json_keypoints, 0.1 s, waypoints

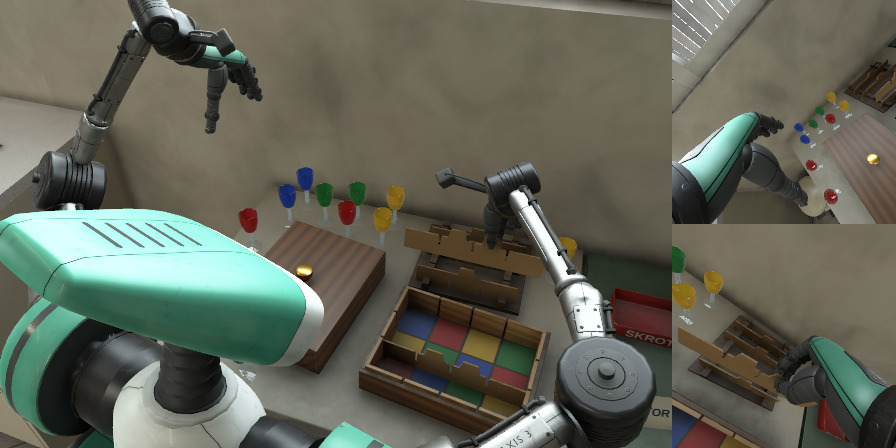R 687 -155 156, -5 0 -100, 98 17 -5, 0, tips 15 39 124, 24 52 125, 6 53 125, -10 41 57, -22 41 51. L 517 265 395, 0 1 -100, -100 0 0, 96, tips 15 12 123, 21 -106 124, 4 -106 125, -13 -107 122, -28 -104 102. Base. Camera -97 -338 880, 62 41 -66, 53 -85 -4
{"right": {"points": [693.1, -155.7, 275.7, 677.0, -157.0, 156.4, 696.7, -153.7, 155.3], "thumb": [15.1, 38.6, 123.8], "index": [24.0, 52.0, 124.9], "middle": [5.9, 53.2, 125.0], "ring": [-9.9, 41.2, 56.7], "little": [-21.6, 41.0, 51.1]}, "left": {"points": [516.9, 264.3, 514.6, 459.4, 264.7, 394.4, 575.4, 265.3, 394.8], "thumb": [15.1, 12.0, 123.1], "index": [21.1, -105.7, 124.2], "middle": [4.0, -106.2, 125.3], "ring": [-12.5, -106.9, 121.5], "little": [-28.1, -104.4, 102.2]}, "base": [0.0, 0.0, 0.000]}

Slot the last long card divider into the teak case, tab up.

{"right": {"points": [664.7, -171.2, 273.0, 631.0, -174.3, 157.4, 650.3, -171.6, 153.4], "thumb": [16.2, 46.8, 120.9], "index": [22.9, 48.3, 123.9], "middle": [5.5, 49.2, 122.9], "ring": [-10.0, 42.2, 56.2], "little": [-21.4, 41.4, 51.1]}, "left": {"points": [516.9, 263.7, 515.6, 459.0, 264.1, 395.6, 575.0, 264.5, 395.6]}, "base": [-0.1, -0.2, 0.000]}
